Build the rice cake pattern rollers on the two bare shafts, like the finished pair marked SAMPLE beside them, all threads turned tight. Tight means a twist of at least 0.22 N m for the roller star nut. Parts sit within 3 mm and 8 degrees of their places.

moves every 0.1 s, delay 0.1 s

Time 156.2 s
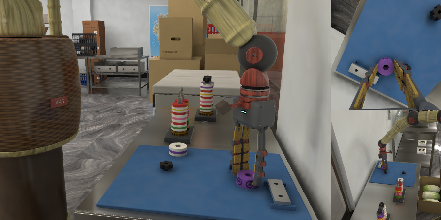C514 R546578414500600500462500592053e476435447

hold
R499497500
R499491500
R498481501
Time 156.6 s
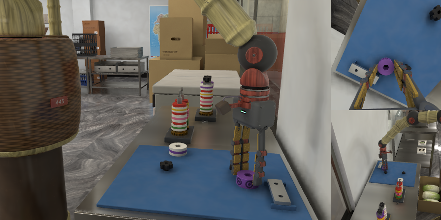C514 R546578414500600500462500592052e476435447

R495469508500498500500
R491461518500495500500
R487463531500491501500
R483470542500488501500
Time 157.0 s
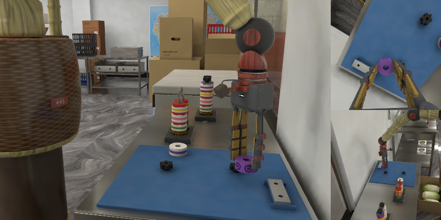C514 R545567418501600500458500591052e474424450

R482475547500487501500
R482475547501486501500
R482475546501486501500
R481476546501486500500
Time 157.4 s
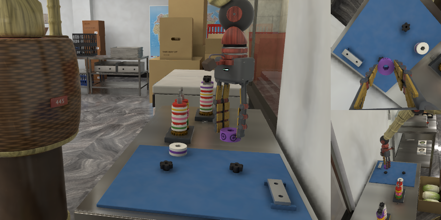C514 R538555437500600499442501581052e470407461

R481475546501486500500
R481475547501486501500
R482475547501486501500
R482476547500486501500
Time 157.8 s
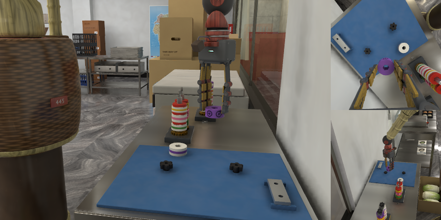C514 R531545457501600500426501567052e464394473

R482476547500486501500
R482477548501486501500
R481481549501486500500
R481487550501486500500
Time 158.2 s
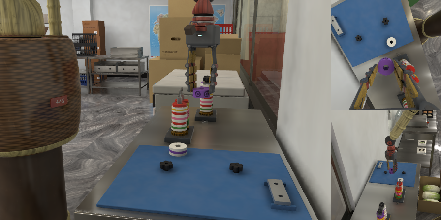C514 R524536478500600499414500550052e457384485

R480493551501486501500
R481497550501486501500
R482500546501487500500
R485501539501489500500
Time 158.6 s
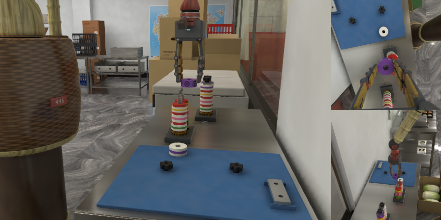C514 R515532503500600499404500529052e451379499

R488501527501492500500
R493499515501496500500
R497498506
hold
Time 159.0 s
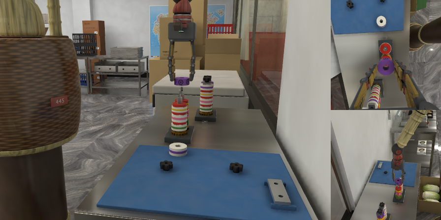C514 R512533513500600500402500519052e449378503

R499498499500499500500
hold
R498498500500500500500
R498499501
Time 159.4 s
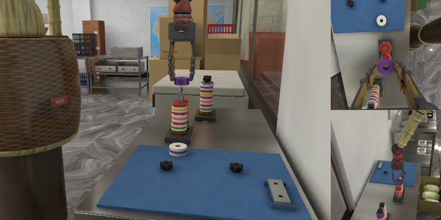C514 R512533513500600500402500518052e450378503

R498503500
R499507500
R499514499
R499518499
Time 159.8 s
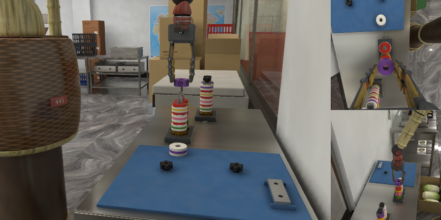C514 R512535514500600500402500519052e451380504

R498516500
R498511500
R498510500
R498511500
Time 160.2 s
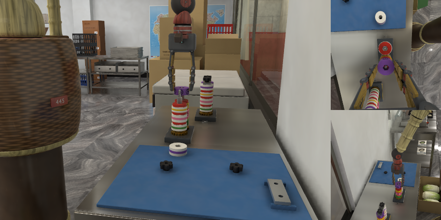C514 R512543513499600500402500519052e455385504

R498510500
R499507500
hold
hold
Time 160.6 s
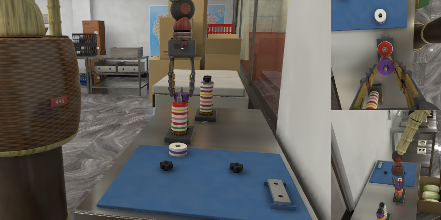C514 R512547513500600500402500519052e457388505

R498499500500500499513
hold
hold
hold
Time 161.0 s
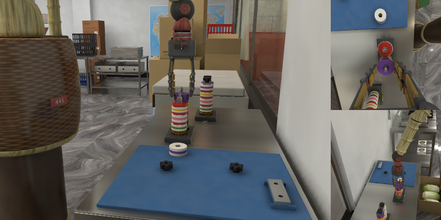C514 R512547513500600500402500518052e457388505

hold
hold
hold
hold
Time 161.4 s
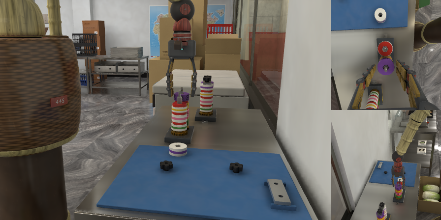C514 R512548514500600500402500518065e457388505

R498497500
R499491500
R499483498
R498472490
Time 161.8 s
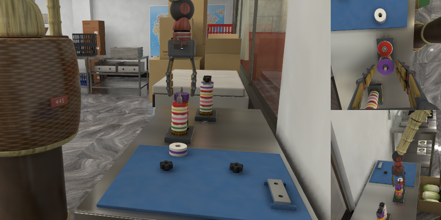C514 R512547514500600500402500519065e456387505

R496467480500499500500
R495476465500498500500
R494491452500497501503
R494505448500496501503
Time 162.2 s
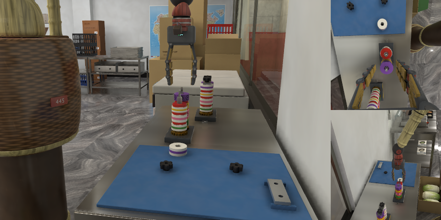C514 R511536505501600500401501517065e450379499

R495514450500496500503
R494522454499497500503
R494528457499497500500
R494535462499496500500
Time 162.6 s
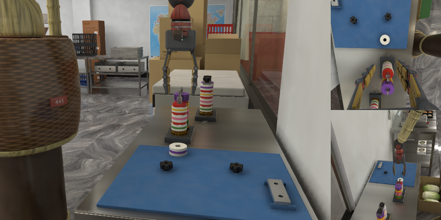C514 R508543481499600501401499511068e454384484

R495538465499496499500
R496539470499497499500
R496538475499497499500
R497534482
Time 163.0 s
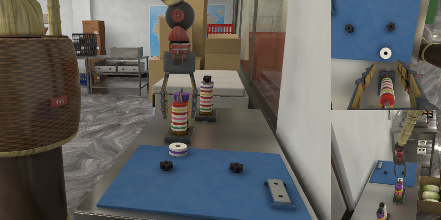C514 R506560467499600501400499506068e462397475

R497528488
R498519494
R498511498
R498504500
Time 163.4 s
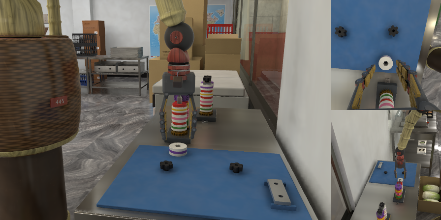C514 R506570463500600501400500505068e465404472

hold
hold
hold
R500502499
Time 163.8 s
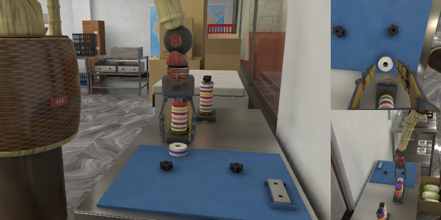C514 R506572463500600500400500505068e465405472

R499506499
R498510500
R498512500
R499509500
